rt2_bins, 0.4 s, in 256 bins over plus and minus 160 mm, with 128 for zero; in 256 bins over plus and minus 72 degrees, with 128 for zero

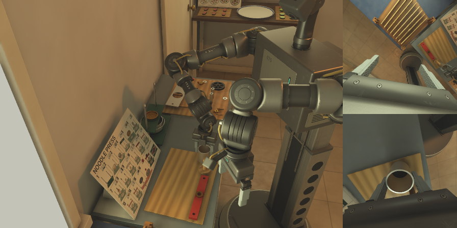R 368 -132 64, 0 0 -100, -78 63 0, 63. L 517 391 471, 0 0 -100, 0 -100 0, 110. Base. Camera 831 888 1168, -22 -76 -61, -95 31 -4

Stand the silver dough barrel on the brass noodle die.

0 132 121 145 128 128 128 132 128 128 128 128 128 128 0 128 128 128
